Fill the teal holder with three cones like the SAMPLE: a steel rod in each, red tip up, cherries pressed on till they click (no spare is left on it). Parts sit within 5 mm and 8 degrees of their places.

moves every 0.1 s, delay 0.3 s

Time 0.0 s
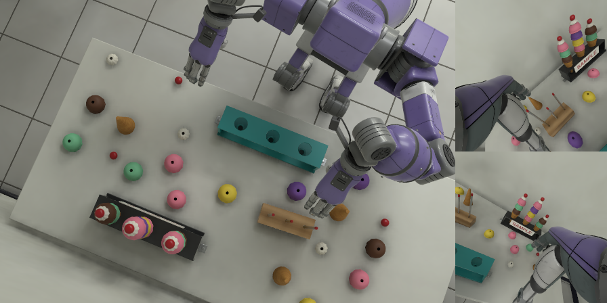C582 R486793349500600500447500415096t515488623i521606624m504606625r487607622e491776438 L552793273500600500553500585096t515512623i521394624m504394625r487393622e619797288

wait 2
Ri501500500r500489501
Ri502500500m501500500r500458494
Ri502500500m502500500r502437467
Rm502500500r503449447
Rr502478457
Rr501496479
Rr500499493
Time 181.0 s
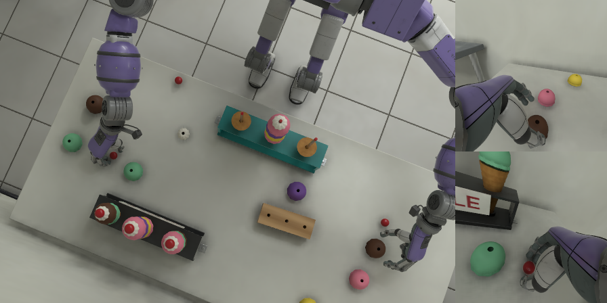C582 R409874302511598486421500439035t515521624i524572625m506571625r490540566e434802395 L610860232444582492486500599066t515493625i524413625m506412625r490460566e651803331

Ri500495500m500496500
Rt500504500i500495500m500496500
Rt500501500i500497500m500496500
Rt500499500i500501500m500495500
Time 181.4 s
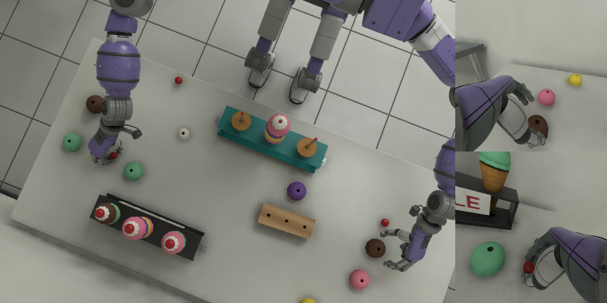C582 R409874302511598486421500439024t515527624i524566625m507566625r490540566e434802395 L610860232444582492486500599066t515493625i524413625m506412625r490460566e651803331

Rt500504499i499498499m500499499
Rt501509498i499496499m500499499r500500498
Rt501511498r500500497
R500498500t501509498m500497499r500500497
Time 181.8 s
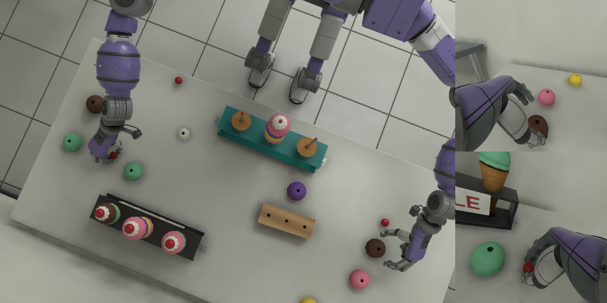C582 R409874302511598486421500439020t515527625i524563626m507562625r490540566e434802395 L610860232443582492486500599066t515493625i524413625m506412625r490460566e651803331

R501485501500499500500i499495499r500500497
R504470501500498500500i499494498m499496498r500500497
R515462501500495500500t500508498r500500497e492481511
R528461502501491500500r500500497
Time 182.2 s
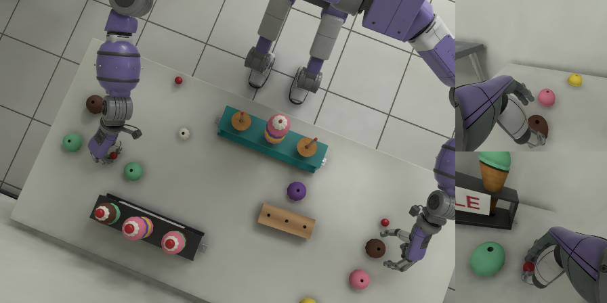C582 R409874302511598486421500439018t515530624i524563626m507564625r490540564e434802395 L610860232443582492486500599066t515493625i524413625m506412625r490460566e651803331

R539465504501487500500t501510498m500496499r500501497
R545468504500485500500t501511497i499494499
R547470504500484499500r500501498
R548470504501484499500i499494498m500495498r500501498
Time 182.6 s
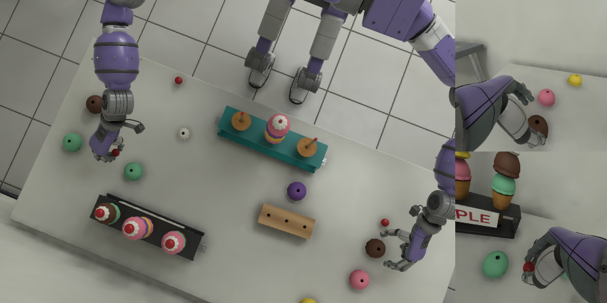C582 R415860302511598487426499433018t515529624i523562625m506563625r490541560e431796399 L610860232443582492486500599066t515493625i524413625m506412625r490460566e651803331

R549469504500484499500
R549470504500484500500e498487501
R548470504500483500500
R548471504501483499500
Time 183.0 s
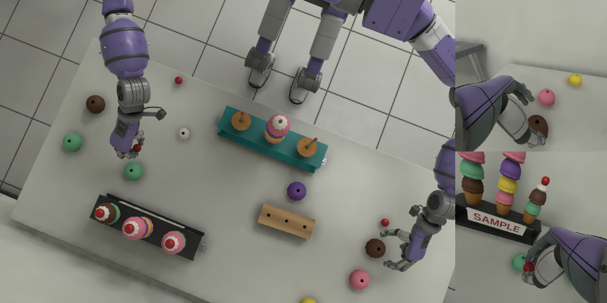C582 R434847304514598489442499419018t515530624i523562626m506563625r490542557e430792404 L610860232443582492486500599066t515493625i524413625m506412625r490460566e651803331

R549470504501484499500
R548470504501484500500
R549470504500484500500
R548470503500484499500
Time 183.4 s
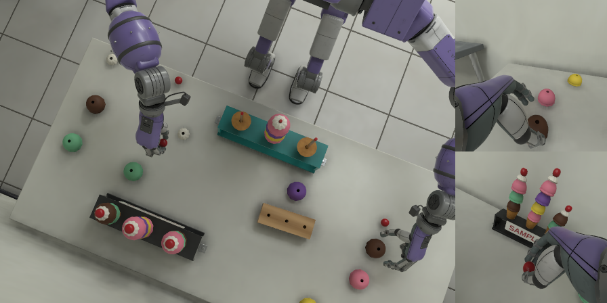C582 R454835306516598493463499407018t515530624i523562625m506563625r490542556e429787403 L610860232443582492486500599066t515493625i524413625m506412625r490460566e651803331

R547470503500484499500e506487479
R547470504501484500500
R548470504500484500500
R549470504500484499500
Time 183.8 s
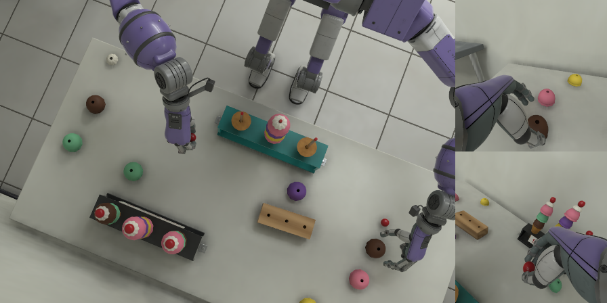C582 R474822307517599497485499401018t515530624i523562625m506563625r490542556e430784397 L610860232444582492486500599066t515493625i524413625m506412625r490460566e651803331

R549469504500484499500
R547471504501485500500e515482471
R548470504500484500500
R547470504500484500500
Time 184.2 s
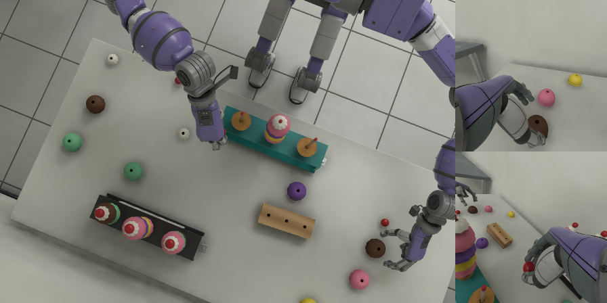C582 R495809309517599501508499400018t515530624i523562625m506563625r490542556e434779387 L610861232444582492486500599066t515493625i524413625m506412625r490460566e651803331

R541475503500486500500
R532480502500490499500
R518489502500494499500
R506495501
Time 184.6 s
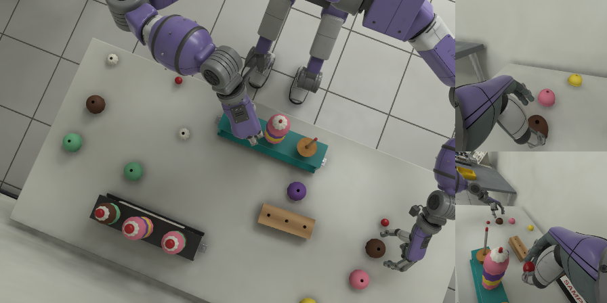C582 R514797311516599505530500405018t515530624i523562625m506563625r490542556e441772374 L610861232444582492486500599066t515493625i524413625m506412625r490460566e651803331

hold
hold
R506501502
R512502505
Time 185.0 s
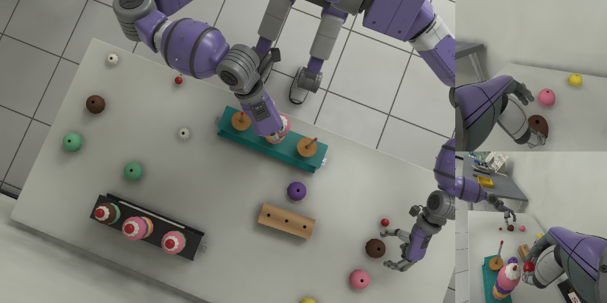C582 R523791311516599506540500408018t515530624i523562625m506563625r490542556e445769369 L610861232444582492486500599066t515493625i524413625m506412625r490460566e651803331

R514502506
R512503505
R507504503
R503505501
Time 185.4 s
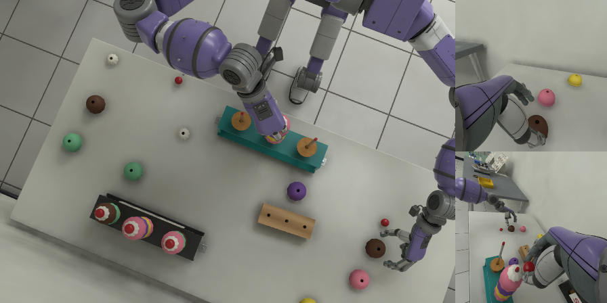C582 R525792312516598506539500408018t515530624i523562625m506563625r490542556e446768368 L610860232444582492486500599066t515493625i524413625m506412625r490460566e651803331

R501506500
R500506500
R500505500
R500505500
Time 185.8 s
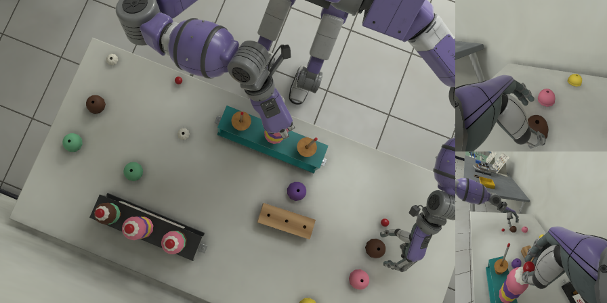C582 R529793313516598506539500408018t515530624i523562625m506563625r490542556e447769366 L610860232444582492486500599066t515493625i524413625m506412625r490460566e651803331

hold
hold
hold
R500502500t502513496i499493498r500501500
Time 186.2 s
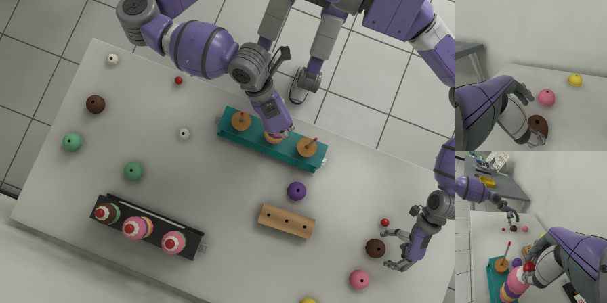C582 R529795313516598506539500408018t515530624i523562625m506563625r490542556e447770366 L610860232444582492486500599066t515493625i524413625m506412625r490460566e651803331

R500504500t503519494i499490497m500492497e499500501
R500506499e499500501
R500505499t502519494i498489497m500491497
hold
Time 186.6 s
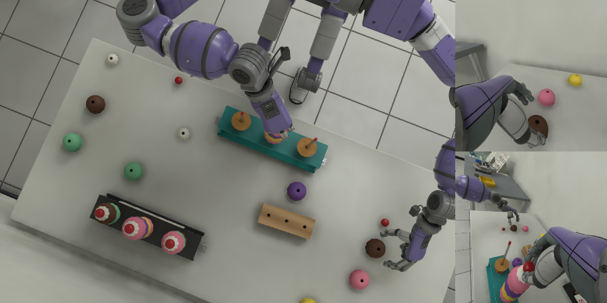C582 R529796313516598506539500408017t515530624i523562625m506563625r490543556e447770366 L610860232443582492486500599066t515493625i524413625m506412625r490460566e651803331

R500503500
hold
hold
R500500500500500500500
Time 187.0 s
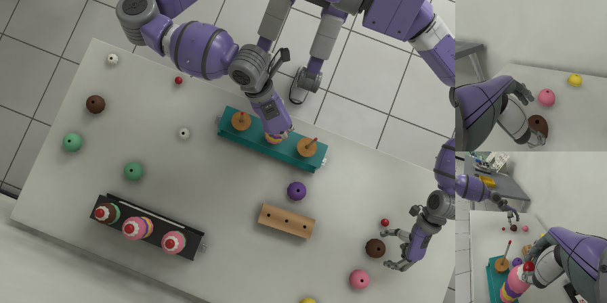C582 R529797313516598506539499408017t515530624i524562626m507562625r490543556e447770367 L610860232444582492486500599066t515493625i524413625m506412625r490460566e651803331

hold
hold
hold
R500500500
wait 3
Rt501514496i499492497m499494497
Rt500504499i500498499m500498499
Rt500499500i500501500m500501500
Rt500499500i500501500m501501500
Rt500498500i499502500m500502500
Rt500498500i500502500m500503500
Rt500494500i500508500m500507500r500499502
Rt500494500i500508500r500499505
Rt500496500i500506500r500499505
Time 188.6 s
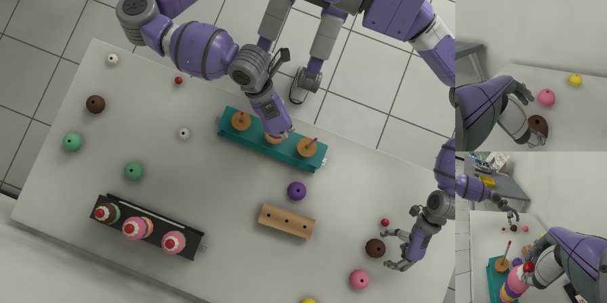C582 R529797313516598506539499408022t515528624i524564626m507565625r490543556e447770367 L610860232443582492486500599066t515493625i524413625m506412625r490460566e651803331

Rt500499500i500502500r500499505
R499498500r500499505
R494488500500502500500r500498504
R485482500501504499500t500497500i500502500m500503500
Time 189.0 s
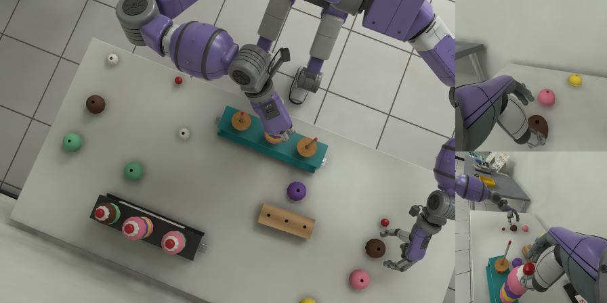C582 R529797313516598506539499408034t515522624i524572626m507571625r490542561e447770367 L610860232444582492486500599066t515493625i524413625m506412625r490460566e651803331

R470494500501509498500t500492500i500508500m500509500
R457511500501513497500t500486500i500513500m500514500
R450520501501514496500t500487500i500513500m500513500
R449522501501514496500e476515540
